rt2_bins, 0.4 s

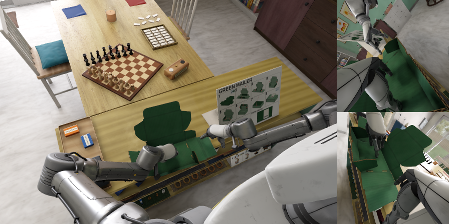R 436 -236 788, -2 -3 -100, 80 59 -4, 73, tips 9 -10 133, 17 110 135, 6 47 81, -11 43 72. L 465 9 767, 28 -1 -96, -3 100 -2, 51, tips 11 -4 134, 15 -96 135, 7 -47 79, -11 -43 70. Base. Camera 90 241 1779, 50 -29 -82, -43 -90 6

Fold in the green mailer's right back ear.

0 159 129 128 120 128 89 75 128 128 128 128 128 128 128 128 128 128 128 128 128 128 128 128 128 128 133 128 128 128 128 128 128 128 128 128 128 128 128 128 128 128
